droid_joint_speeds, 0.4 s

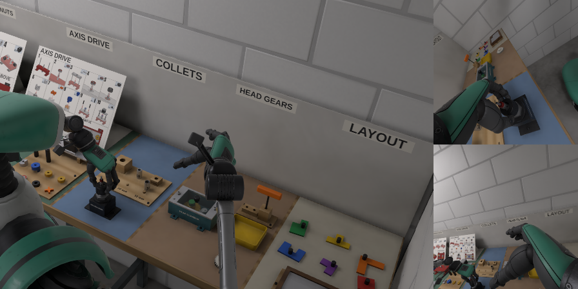R joints 54 57 -33 124 -93 46 -123, 432 -43 483, -4 85 -52, 94 21 27, 96, tips 15 -12 123, 21 106 124, 4 106 125, -13 107 122, -28 104 102. L joints 48 84 -71 98 117 -44 -65, 406 363 98, 1 2 -100, -51 86 1, 31, tips 14 -24 124, 24 -70 126, 6 -69 125, -10 -43 56, -22 -42 51. Torso joints 393. Base. Camera -178 -760 1148, 57 60 -57, 77 -63 10

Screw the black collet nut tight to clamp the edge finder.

[0.00, 0.00, 0.00, 0.01, 0.00, 0.00, 0.01, 0.00, 0.000, 0.000, 0.000, 0.000, 0.000, 0.000, 0.000, 0.000, 0.000, 0.000, 0.000, 0.000, 0.000, 0.000, 0.000, 0.43, -0.69, -0.13, -0.83, -0.10, -1.52, -1.69, 0.83, 0.000, 0.000, 0.000, 0.000, 0.000, 0.000, 0.000, 0.000, 0.000, 0.000, 0.000, 0.000, 0.000, 0.000, 0.000, -0.001, 0.000, 0.000, 0.000]
